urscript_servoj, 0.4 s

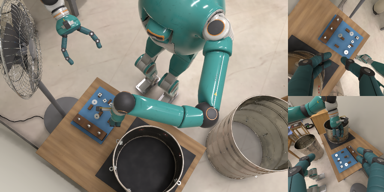R joints 66 62 -10 117 105 -74 80, 467 -99 329, 17 81 -57, 96 -27 -10, 106, tips 0 -62 146, 12 61 147, -12 61 147. L joints 88 53 -47 95 -93 93 -81, 542 120 180, 5 -23 -97, -75 -65 11, 23, tips 0 20 146, 12 -19 147, -12 -19 147. Torso joints 420. Base. Camera 733 395 1253, -29 -21 -93, -67 74 4
servoj([1.1459, 1.0809, -0.1817, 2.0381, 1.8290, -1.2958, 1.4009]) # right
rq_move(41) # right
set_thumb([0.000, -0.062, 0.146]) # right
set_index([0.012, 0.061, 0.147]) # right
set_middle([-0.012, 0.061, 0.147]) # right
servoj([1.5399, 0.9299, -0.8195, 1.6522, -1.6299, 1.6297, -1.4110]) # left
rq_move(209) # left
set_thumb([0.000, 0.020, 0.146]) # left
set_index([0.012, -0.019, 0.147]) # left
set_middle([-0.012, -0.019, 0.147]) # left
set_torso([0.420])
set_base([0.000, 0.000, 0.0000])

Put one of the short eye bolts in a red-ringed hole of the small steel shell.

servoj([1.4115, 0.9995, -0.5342, 1.9672, 1.5696, -1.4324, 1.7806]) # right
rq_move(95) # right
set_thumb([0.000, -0.051, 0.146]) # right
set_index([0.012, 0.043, 0.145]) # right
set_middle([-0.012, 0.043, 0.145]) # right
servoj([1.6091, 0.7244, -0.9769, 1.3238, -1.7815, 1.6255, -1.4162]) # left
set_index([0.012, -0.019, 0.146]) # left
set_middle([-0.012, -0.019, 0.146]) # left
